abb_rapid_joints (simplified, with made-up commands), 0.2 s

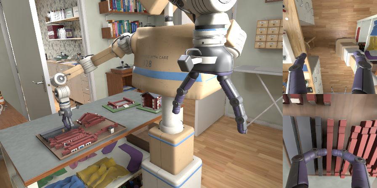R joints 43 58 -54 68 -75 -19 1, 344 -503 43, 0 0 -100, 1 100 0, 9, tips 0 -14 129, 0 11 128. L joints 128 -13 110 85 84 37 -67, 408 391 398, 0 0 -100, 0 -100 0, 126, tips 0 75 146, 0 -74 147. Torso joints 628. Base. Camera 769 570 575, -67 -68 -30, -70 71 -5
T_ROB_R: MoveAbsJ [42.6,58.0,-54.0,68.3,-74.9,-18.7,0.7], v10, fine, tool0;
T_ROB_R: g_MoveTo 8.9;
T_ROB_R: Set_thumb [0.0,-14.2,128.6];
T_ROB_R: Set_index [0.0,11.3,128.3];
T_ROB_L: MoveAbsJ [127.7,-13.0,109.6,84.8,84.0,37.1,-67.4], v10, fine, tool0;
T_ROB_L: g_MoveTo 126.1;
T_ROB_L: Set_thumb [0.0,74.5,146.0];
T_ROB_L: Set_index [0.0,-74.1,146.5];
Set_torso [628.3];
Set_base [0.0,0.0,0.0];

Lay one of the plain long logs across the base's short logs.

T_ROB_R: g_MoveTo 12.7;
T_ROB_R: Set_thumb [0.0,-14.9,130.0];
T_ROB_R: Set_index [0.0,14.5,130.7];
Set_base [-0.1,0.0,0.0];
